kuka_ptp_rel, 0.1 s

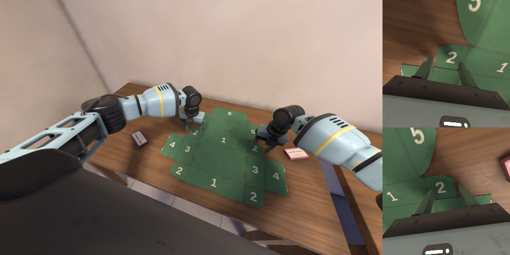R joints 97 25 -84 66 80 -80 41, 604 -166 26, 0 8 -100, 0 -100 -8, 60. L joints 97 26 -84 69 79 -82 44, 594 170 27, -1 -5 -100, 1 -100 5, 60. Torso joints 433. Base. Head 20 48. Camera 174 27 541, 63 23 -74, 34 -94 0

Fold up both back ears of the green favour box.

R: PTP_REL {A1 0.16, A2 -0.12, A3 -1.03, A4 -0.39, A5 0.54, A6 0.85, A7 -0.12}
L: PTP_REL {A1 -0.42, A2 -0.15, A3 -0.11, A4 -0.39, A5 -0.23, A6 0.47, A7 -0.20}
